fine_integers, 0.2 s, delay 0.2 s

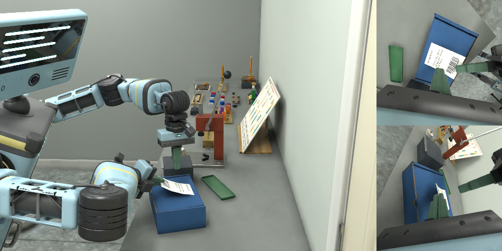R 505 -8 122, 69 58 -43, 53 0 84, 0. L 566 11 163, -2 -5 -100, -99 -16 2, 0. Base. Camera 391 -1127 687, 18 93 -32, 98 -19 -2
50483,-775,12191,14086,20080,14891,15,56571,1148,16339,23574,-20056,253,0,0,0,0

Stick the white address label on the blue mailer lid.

50210,-998,10816,14079,20126,14794,1815,56122,-329,10942,22452,-22043,-95,30,5,5,-2
